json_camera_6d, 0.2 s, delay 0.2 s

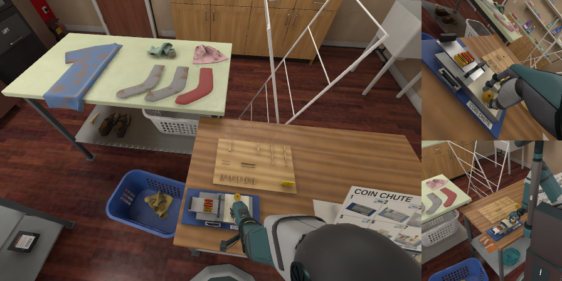R 99 298 717, 0 57 82, -5 -82 57, 2, tips 0 33 124, 28 56 125, 7 45 71. Base. Head 85 55. Camera 826, 0 -57 -82
{"arm": {"position": [0.099, 0.298, 0.717], "rotation": [-0.999, 0.035, -0.029, -0.046, -0.819, 0.573], "gripper": 0.002, "thumb": [0.000, 0.033, 0.124], "index": [0.028, 0.056, 0.125], "middle": [0.007, 0.045, 0.071]}, "base": [0.000, 0.000, 0.000], "head": [1.482, 0.958]}

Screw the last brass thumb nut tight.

{"arm": {"position": [0.099, 0.298, 0.717], "rotation": [-0.999, 0.035, -0.030, -0.047, -0.819, 0.573], "gripper": 0.000, "thumb": [0.014, 0.041, 0.122], "index": [0.022, 0.048, 0.121], "middle": [0.007, 0.044, 0.071]}, "base": [0.000, 0.000, 0.000], "head": [1.481, 0.959]}
